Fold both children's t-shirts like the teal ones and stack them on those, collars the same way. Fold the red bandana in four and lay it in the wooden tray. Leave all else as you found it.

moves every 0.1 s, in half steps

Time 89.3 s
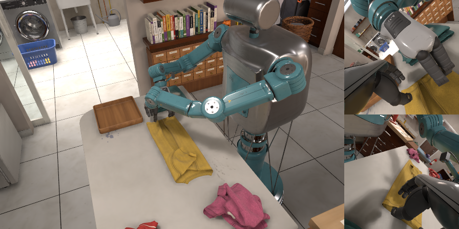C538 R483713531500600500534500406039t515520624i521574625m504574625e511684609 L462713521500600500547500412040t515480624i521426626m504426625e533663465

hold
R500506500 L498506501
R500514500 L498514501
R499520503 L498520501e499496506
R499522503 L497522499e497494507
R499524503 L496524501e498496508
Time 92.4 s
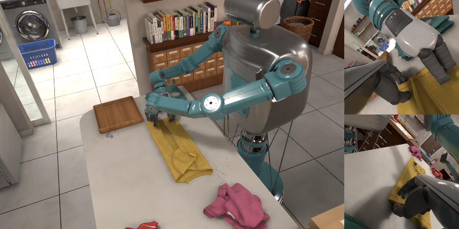C538 R483722532500600499534499406031t515525624i521571625m504571625e513686609 L461722522500600500547500412026t515473623i521434625m504430625e533663469

Rt500507499i500495499m500497500 Lt501493499i500503500m500503500
Rt501510498i499493499 Li500502500m500502500
Rt501514496i499490498m500495499 Lt501490498i500506499m500504499
R500504500t501513496i499490498m500495499 Lt501489497i500507498m500505499
Rt501512496i500490497m500494498 L502506499t501486496i500509497m500506498
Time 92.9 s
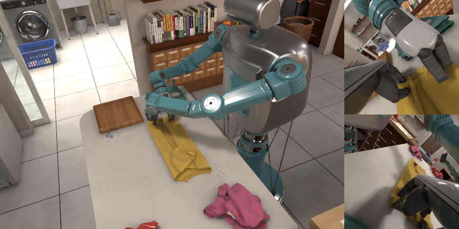C538 R483722532500600500534499406007t516541620i520560623m504565623e513686609 L461722522500600500547500412011t516464621i521440623m504435624e533663469

R500506500t501507498i500493498m500495499 Lt501491497i500506498m500505499
Rt500502500i500497499m500498500 Lt500496500i500503500
R500504500t500498501i500499500m500500501 L500504500t500500501i500501501m500501501
Rt499496502i500501501 Lt500502502i500500501
Rt499494503i500502502m500501502 L499506498t500503502
R500506500
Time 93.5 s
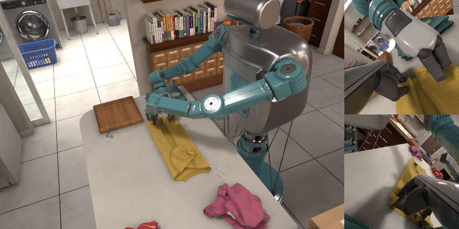C538 R483722532500600500534500406006t516539622i521559623m504562623e513686609 L461722522500600500547501412007t516461622i521441624m504438624e533663468

Rm500500501 Lt499505502i500498501m500500501
Rt501503499i500499500m500498500 L501506497m500499501
R502506499 Lt500501501i500501500m499500500
Rt501511497i500495499m500497500 Lt500492498i500507498m500504499
Rt502518493i500489496m500494498 L501506494t502483493i499513495m500507497
